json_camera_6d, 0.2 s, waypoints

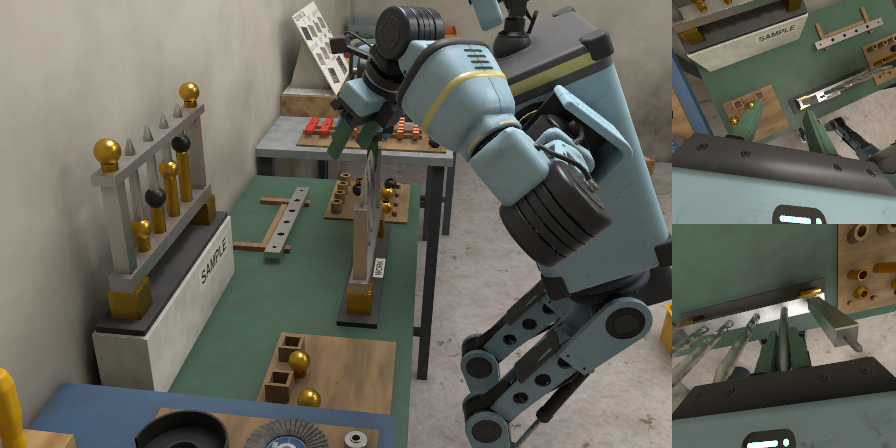R 82 -134 1435, 0 90 44, 14 -44 89, 16. L 22 -124 993, -37 62 69, 68 -32 66, 56. Base. Camera 718, 0 -90 -44
{"right": {"position": [0.082, -0.134, 1.435], "rotation": [-0.990, -0.059, 0.125, 0.139, -0.439, 0.888], "gripper": 0.016}, "left": {"position": [0.022, -0.124, 0.993], "rotation": [-0.630, -0.712, 0.309, 0.684, -0.321, 0.656], "gripper": 0.056}, "base": [0.000, 0.000, 0.000]}

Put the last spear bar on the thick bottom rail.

{"right": {"position": [0.082, -0.129, 1.437], "rotation": [-0.990, -0.070, 0.126, 0.144, -0.439, 0.887], "gripper": 0.000}, "left": {"position": [0.022, -0.123, 0.994], "rotation": [-0.637, -0.707, 0.305, 0.677, -0.325, 0.661], "gripper": 0.056}, "base": [0.000, 0.000, 0.000]}
